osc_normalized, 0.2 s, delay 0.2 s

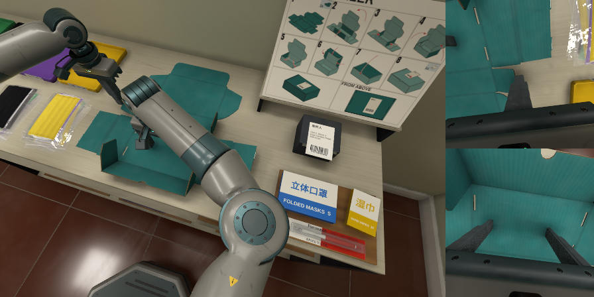R 683 -26 15, 1 0 -100, -1 100 0, 128. L 795 202 47, 0 -7 -100, 0 100 -7, 0. Base. Camera 445 -274 629, 42 12 -90, 29 -96 0

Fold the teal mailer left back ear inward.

[0.000, 0.000, 0.000, 0.000, 0.000, 0.000, -1.00, -0.001, -0.248, -0.020, -0.082, 0.002, 0.012, 1.00, -0.001, -0.001, -0.002]
